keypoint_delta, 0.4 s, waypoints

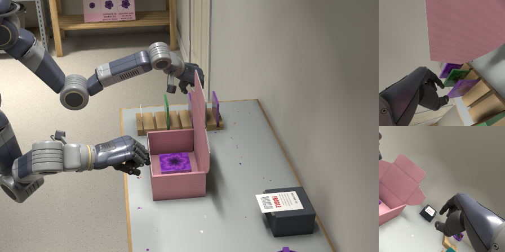R -118 788 1091, 57 79 24, 73 -62 30, 9, tips 15 29 124, 15 63 125, 6 44 75, -10 40 66, -22 39 60. L 5 905 1700, -8 85 52, -99 0 -14, 10, tips 14 -29 125, 15 -64 125, 6 -44 74, -10 -40 66, -21 -39 59. Base. Camera 1041, 0 53 85, 100 0 0

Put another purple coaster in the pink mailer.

R501500500496503499502498502t500499500i500501500m500500500r500500500l500500500 L501541498501500500501500499t500500500i499501500m500500500r500500500l500500500 B500500500
